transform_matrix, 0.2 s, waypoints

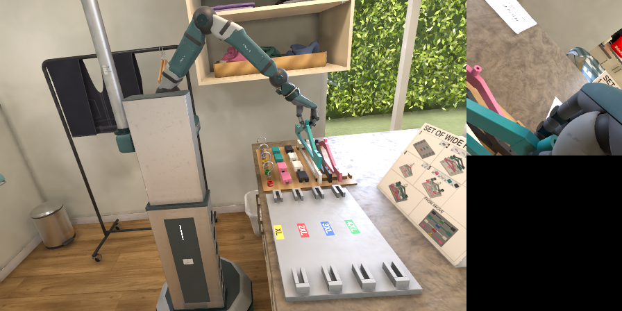R 2 -584 255, -8 1 -100, -2 -100 0, 8, tips 15 35 124, 21 58 126, 4 59 125. Base. Camera -1071 -329 603, 92 6 -39, 2 -99 -10
matrix: 0.997 -0.016 -0.076 0.002 -0.016 -1.000 0.006 -0.584 -0.076 -0.005 -0.997 0.255; gripper: 0.008; thumb: 0.015 0.035 0.124; index: 0.021 0.058 0.126; middle: 0.004 0.059 0.125
base: 0.000 0.000 0.000

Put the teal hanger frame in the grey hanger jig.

gripper: 0.000; thumb: 0.016 0.044 0.122; index: 0.021 0.051 0.124; middle: 0.004 0.057 0.124
base: -0.058 0.000 0.001
